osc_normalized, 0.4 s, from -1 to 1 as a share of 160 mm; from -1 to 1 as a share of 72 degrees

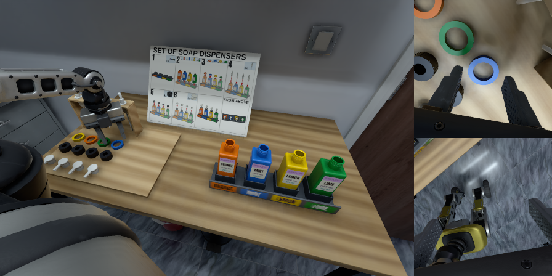R 310 -211 444, 0 0 -100, 0 -100 0, 110. L 285 590 48, -1 0 -100, 89 -45 -1, 51. Base. Head 37 42. Camera 107 50 468, 59 45 -67, 60 -80 0

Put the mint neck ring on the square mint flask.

[0.000, 0.000, 0.000, 0.000, 0.000, 0.000, -1.00, 0.006, -0.008, -0.120, 0.000, 0.000, 0.000, 0.08, 0.000, 0.000, 0.000, 0.000, 0.000]
